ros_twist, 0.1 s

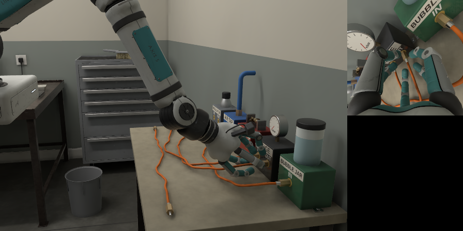R 760 -171 58, 82 11 -56, -57 23 -79, 41, tips 0 -28 147, 27 -9 147, 17 23 147, -17 23 147, -27 -9 147. Base. Camera 410 -898 384, 18 95 -26, 98 -19 0

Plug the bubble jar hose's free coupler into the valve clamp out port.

twist: {linear: {x: -0.101, y: 0.036, z: 0.108}, angular: {x: 0.45, y: 0.23, z: -0.50}}
gripper: {position: 0.039}
thumb: {thumb_x: 0.000, thumb_y: 0.011, thumb_z: -0.005}
index: {index_x: 0.000, index_y: 0.000, index_z: 0.000}
middle: {middle_x: 0.000, middle_y: 0.000, middle_z: 0.000}
ring: {ring_x: 0.000, ring_y: 0.000, ring_z: 0.000}
little: {little_x: 0.000, little_y: 0.000, little_z: 0.000}
cmd_vel: {linear: {x: 0.000, y: 0.000}, angular: {z: 0.00}}
